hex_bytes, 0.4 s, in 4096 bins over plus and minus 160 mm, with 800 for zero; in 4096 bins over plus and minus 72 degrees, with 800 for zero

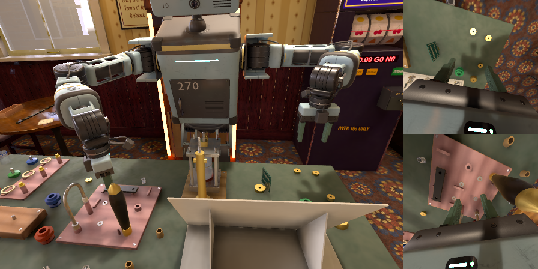R -305 441 518, 0 100 1, 46 1 -89, 45. L 366 384 657, 0 100 0, 99 0 -12, 70. Base. Camera 1346, -2 47 88, 100 5 0

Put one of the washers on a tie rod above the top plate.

5A67E8B037FD8038E89808008008008008008005E3800800800
